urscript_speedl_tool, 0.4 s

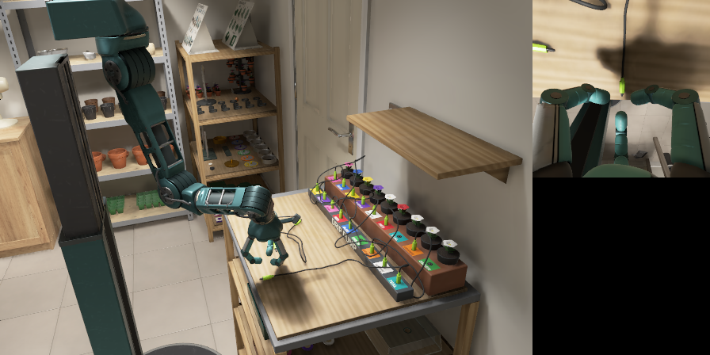R -37 735 1001, 0 100 0, -21 0 -98, 32, tips 0 -26 136, 20 12 136, -20 11 137. Base. Camera 808, -2 43 90, 100 5 0

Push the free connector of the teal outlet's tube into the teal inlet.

speedl(in_tool([-0.001, 0.019, 0.010, 0.01, 0.00, -0.02]), a=5)
rq_move(226)
set_thumb([0.000, 0.003, -0.003])
set_index([-0.002, -0.003, -0.001])
set_middle([0.004, -0.003, -0.003])
set_base([0.000, 0.000, 0.000])
